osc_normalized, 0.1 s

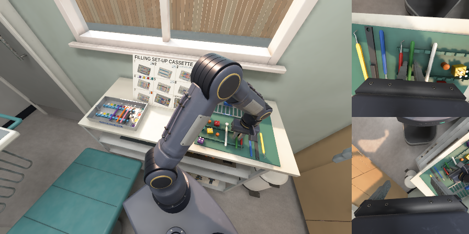R 413 -168 309, 0 0 -100, 0 100 0, 110. L 478 115 30, 0 0 -100, -57 82 0, 17. Base. Head 52 52. Camera 20 59 622, 38 49 -78, 78 -62 0

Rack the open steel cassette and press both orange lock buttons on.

[0.000, 0.000, 0.000, 0.000, 0.000, 0.000, -1.00, 0.000, 0.000, -0.003, 0.000, 0.000, 0.000, 0.88, 0.000, 0.000, 0.000, 0.000, 0.000]
